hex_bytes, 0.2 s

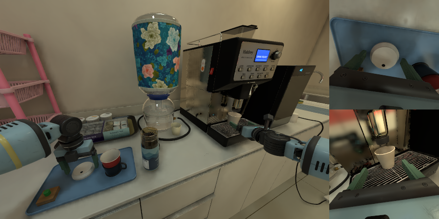R 436 312 551, 2 14 99, 100 1 -2, 96. L -351 407 341, 0 100 0, 96 0 28, 97. Base. Head -17 22. Camera 433, 0 38 93, 100 0 0

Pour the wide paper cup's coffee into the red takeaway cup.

80080080080080080020E80180085480080080024E800800800800800
